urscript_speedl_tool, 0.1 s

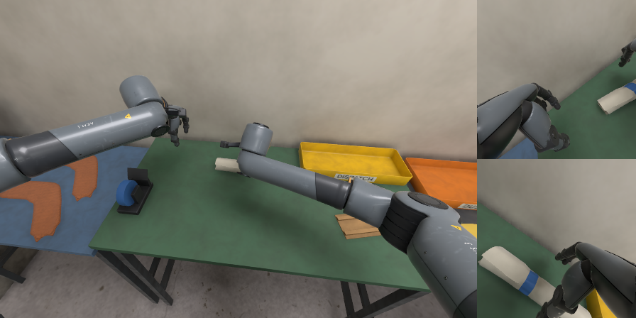R 56 523 541, 3 100 10, 21 -10 97, 96, tips 17 -13 122, 29 104 124, 6 107 124, -13 40 67. L -190 428 543, 1 100 1, -12 1 -99, 32, tips 17 -13 124, 27 -80 125, 6 -44 75, -13 -40 66. Base. Camera 607, 0 70 71, 100 0 0

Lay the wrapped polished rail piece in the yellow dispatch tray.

speedl(in_tool([-0.017, -0.015, 0.040, 0.00, 0.00, 0.00]), a=5) # right
rq_move(0) # right
set_thumb([0.000, 0.026, 0.009]) # right
set_index([-0.003, -0.021, 0.005]) # right
set_middle([0.000, -0.024, 0.002]) # right
set_ring([0.000, 0.000, 0.000]) # right
speedl(in_tool([0.000, 0.000, 0.000, 0.00, 0.00, 0.00]), a=5) # left
rq_move(170) # left
set_thumb([0.000, 0.000, 0.000]) # left
set_index([0.000, 0.000, 0.000]) # left
set_middle([0.000, 0.000, 0.000]) # left
set_ring([0.000, 0.000, 0.000]) # left
set_base([0.000, 0.000, 0.00])
